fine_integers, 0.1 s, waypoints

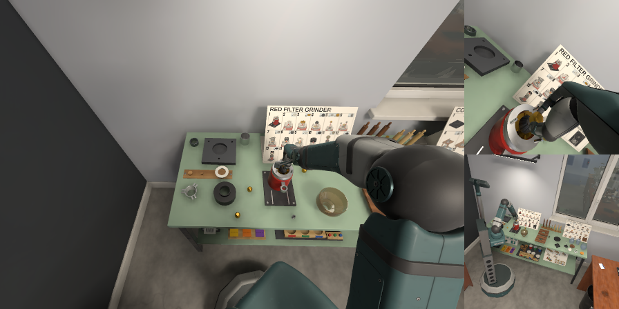R 448 419 177, 0 0 -100, 70 72 0, 10, tips 17 29 124, 16 63 125, 7 45 63. Base. Head 49 54. Camera -13 228 861, 38 44 -81, 76 -65 0
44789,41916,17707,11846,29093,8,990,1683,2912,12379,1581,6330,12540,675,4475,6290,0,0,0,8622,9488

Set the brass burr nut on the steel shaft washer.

44845,41894,17329,11828,29125,40,0,1761,4030,12070,1709,5182,12132,674,4486,6296,3,1,-1,8517,9480
